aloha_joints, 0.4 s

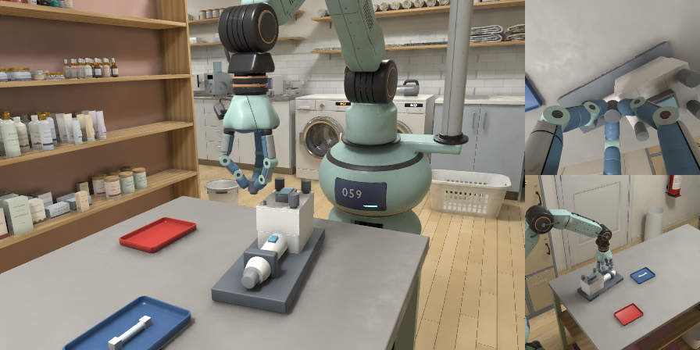R joints 6 29 86 1 55 -136, 535 -60 955, 0 -1 -100, -64 77 -1, 14, tips 0 -15 146, 13 8 146, -13 7 145. Torso joints 256. Base. Camera 1120 284 1145, -84 -47 -26, -48 88 -3
[0.108, 0.511, 1.508, 0.013, 0.964, -2.382, 0.10, 0.000, -0.015, 0.146, 0.013, 0.008, 0.146, -0.013, 0.007, 0.145, 0.256, 0.000, 0.000, 0.000]

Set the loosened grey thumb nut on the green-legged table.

[0.143, 0.640, 1.393, 0.020, 0.950, -1.496, 0.00, 0.000, -0.004, 0.141, -0.001, -0.001, 0.137, 0.002, 0.000, 0.137, 0.256, 0.000, 0.000, 0.000]
